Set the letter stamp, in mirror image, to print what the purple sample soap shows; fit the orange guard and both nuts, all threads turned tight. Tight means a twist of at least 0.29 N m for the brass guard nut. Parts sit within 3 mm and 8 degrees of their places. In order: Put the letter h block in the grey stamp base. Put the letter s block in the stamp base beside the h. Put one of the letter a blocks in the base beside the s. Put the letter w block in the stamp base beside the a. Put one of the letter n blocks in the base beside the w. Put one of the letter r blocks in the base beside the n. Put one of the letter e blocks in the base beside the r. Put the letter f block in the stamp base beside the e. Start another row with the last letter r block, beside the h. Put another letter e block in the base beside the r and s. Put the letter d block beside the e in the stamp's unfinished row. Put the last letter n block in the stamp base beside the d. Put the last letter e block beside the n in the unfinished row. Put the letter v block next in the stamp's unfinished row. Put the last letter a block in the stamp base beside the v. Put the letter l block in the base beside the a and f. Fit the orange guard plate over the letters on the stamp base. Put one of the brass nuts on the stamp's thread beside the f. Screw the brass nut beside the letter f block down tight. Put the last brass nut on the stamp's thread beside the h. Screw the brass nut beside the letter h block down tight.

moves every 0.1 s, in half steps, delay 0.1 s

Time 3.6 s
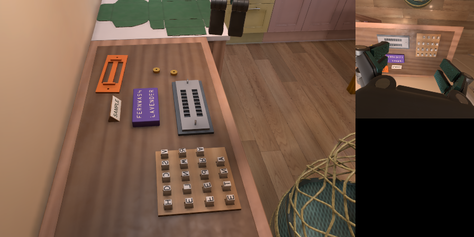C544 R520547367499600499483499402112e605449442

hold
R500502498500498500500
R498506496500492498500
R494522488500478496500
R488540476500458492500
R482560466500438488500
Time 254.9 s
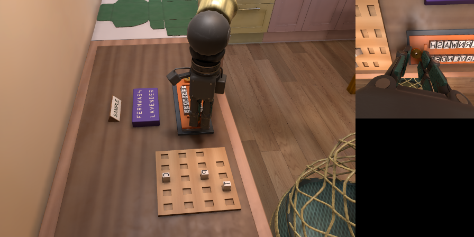C544 R515620382500600499515501599027e559523486

R502500506500450500484e502510510
R500500502500476500500
hold
hold
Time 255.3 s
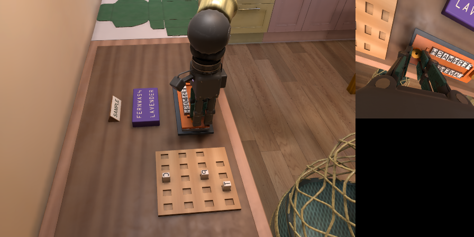C544 R515620383500600499483501598022e559526489

R500500498500516500500
R500500496500534500500e498494492
R498500492500564500500e498488488
R498500490500590500500e498480482
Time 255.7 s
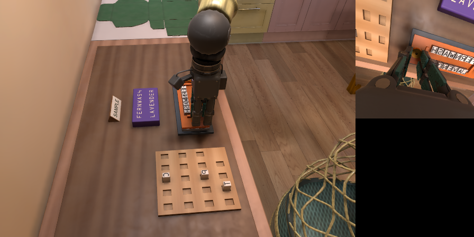C544 R515620382500600499508501600022e559524487

R494500488500602500500e498476480
R492500490500606500500e498474478
R490500490500608500500e498472476
R488500492500608500500e500472476
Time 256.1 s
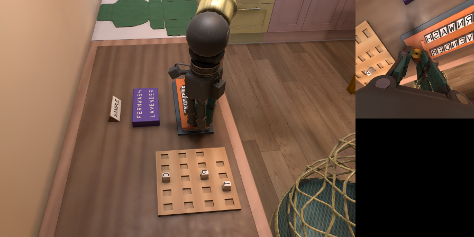C544 R514620380500600499569501573022e559521484

R488500494500608500500e500474476
R486500498502608500500e502470476
R486500500502608500500e502466474
R486500504500610500500e504466476
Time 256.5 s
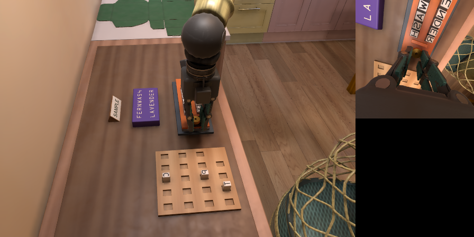C544 R511620379500600499600500490022e559513478

R486500506500612500500e506464476
R488500508500612500500e508462474
R488500510500612500500e510462474
R492500514500614500500e512460474
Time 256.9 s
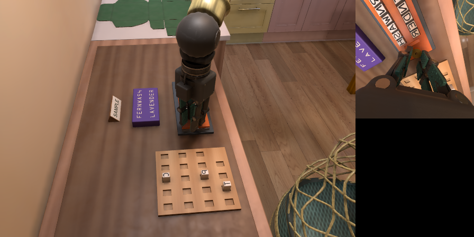C544 R509620380500600499560499420022e561505472

R494498514502608500500e512460474
R496498512502580500500
R498498508500548500500
R498498504502522500500
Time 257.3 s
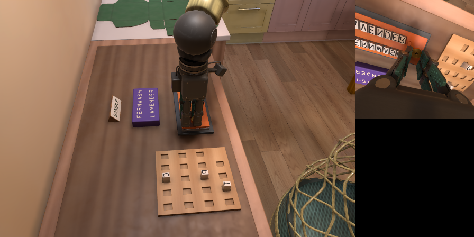C544 R508620382500600499506499400022e563499469

R498498502502508500510
R498498502500500500505
hold
hold
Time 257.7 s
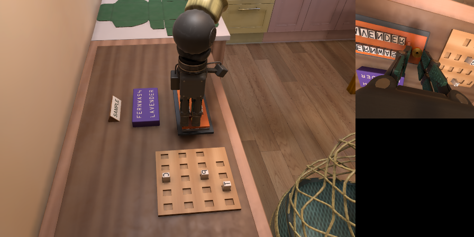C544 R508620382500600499500499400027e563498468

R502500498502498500500
R502500498500486500500
R500500496500468500500
R502500492500434500500e492528522
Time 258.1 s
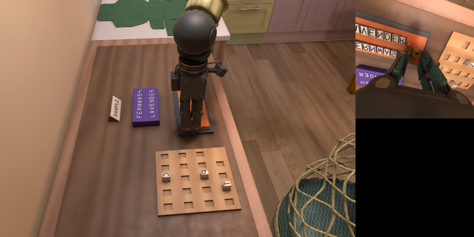C544 R508620382500600499507499400027e563498468

R504500486500402500500e488540528
R506502488500388500500e488544528
R508500490500388500500e490540526
R512500492500388500500e492538526
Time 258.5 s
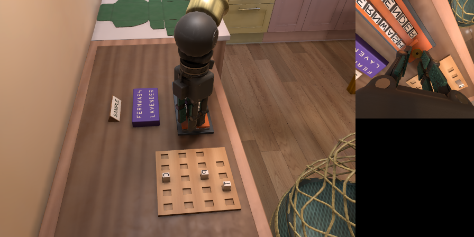C544 R509620380500600499578500437027e560508474

R514500492500388500500e492536524
R512500496500388500500e494534524
R512500498500390500500e496532524
R514500502500392500500e498530524
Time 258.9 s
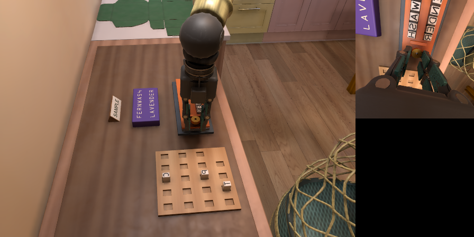C544 R512620379500600500599500515027e559515479

R514500504500392500500e500528526
R510500506500394500500e500530524
R508502508500396500500e502528526
R506500510500396500500e504524526
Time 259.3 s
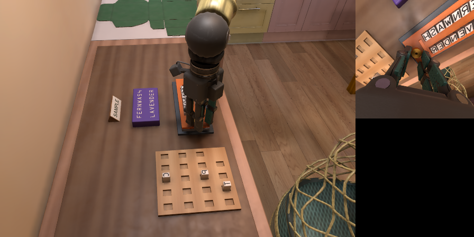C544 R514620380499600500559501581027e559521484

R506500510500396500500e502524522
R504500510500400500500e502522520
R502500510500422500500e502516514
R502500506500450500484e502512510
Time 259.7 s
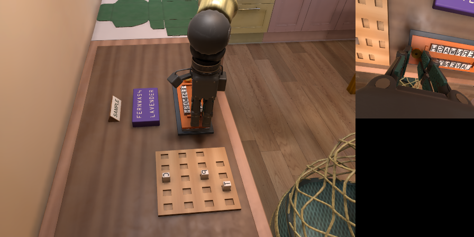C544 R515620382499600499499501600027e559525488

R500500502500476500500
hold
hold
R500500498500516500500
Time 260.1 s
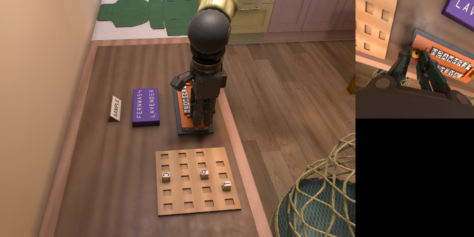C544 R515620383499600499483501598021e559527489

R500500496500534500500
R498500492500564500500e498486488
R498500488500590500500e496482480
R494500488500602500500e496478478
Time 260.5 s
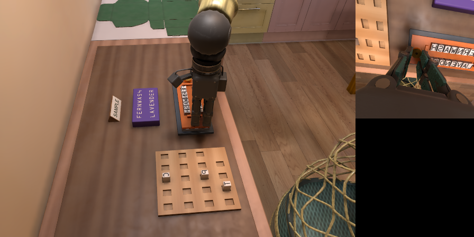C544 R515620382499600499517501599021e559525488

R492500488500606500500e498476478
R490500490500608500500e498474476
R488500492500610500500e500472476
R486500494500608500500e500472476
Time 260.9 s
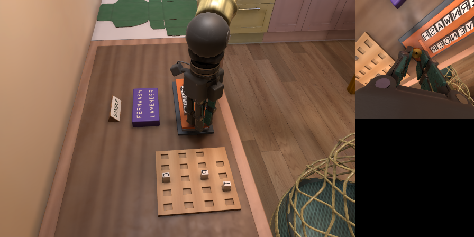C544 R514620379499600499582501557021e559520483

R486500498500608500500e502470478
R486500500500608500500e504468480
R486500504500610500500e504468478
R486500506500612500500e506466476
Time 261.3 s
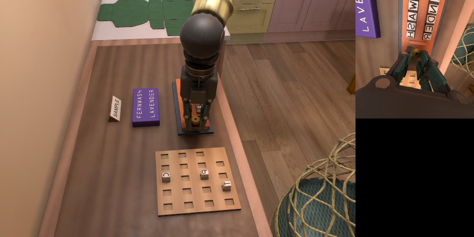C544 R511620379500600499598500481021e559513478

R488500508500614500500e508462476
R488500510500614500500e510462476
R492500514500612500500e512458476
R494500514500606500500e514458478
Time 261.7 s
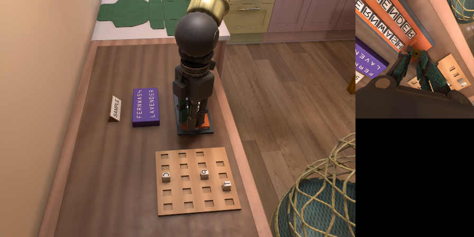C544 R508620381500600499541499409021e561503471

R496498512500580500500e510468480
R498498508500550500500e508478486
R498498504500524500500e504490494
R498498502500506500510
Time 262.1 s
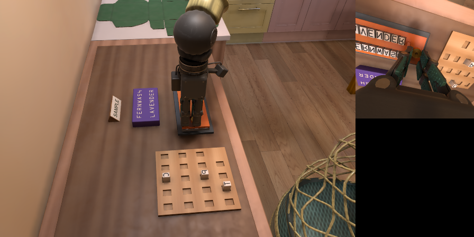C544 R508620382500600499501499400021e563499469

R498498502500500500506
hold
hold
R502500498500496500500
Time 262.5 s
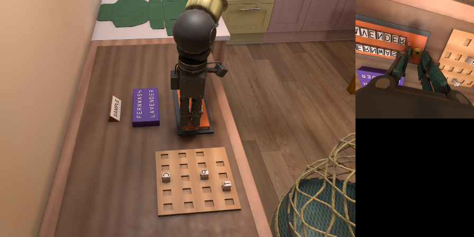C544 R508620382500600499500499400027e563499469

R502500496500484500500
R502500496500466500500
R502500492500434500500e490528516
R504500488500404500500e486540524
